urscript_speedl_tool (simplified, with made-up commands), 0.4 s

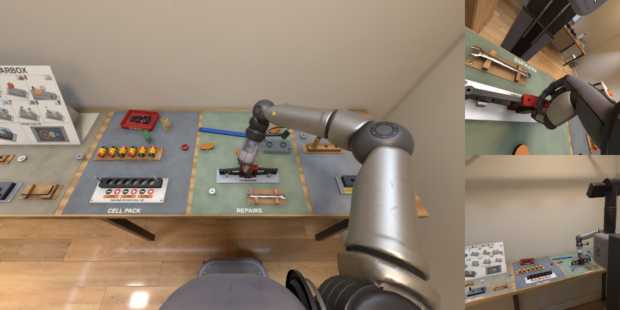R 55 553 321, 0 100 0, -51 0 -86, 1, tips 15 29 90, 16 46 92, 6 38 53, -8 36 47. Base. Head 0 56. Camera 619, 0 83 56, 100 0 0

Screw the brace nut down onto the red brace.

speedl(in_tool([0.001, -0.004, 0.001, 0.01, 0.00, 1.91]), a=5)
rq_move(255)
set_thumb([0.001, 0.003, 0.000])
set_index([0.002, -0.001, -0.003])
set_middle([0.000, 0.000, 0.000])
set_ring([0.000, 0.000, 0.000])
set_base([0.000, 0.000, 0.000])
set_head([0.00, 0.00])
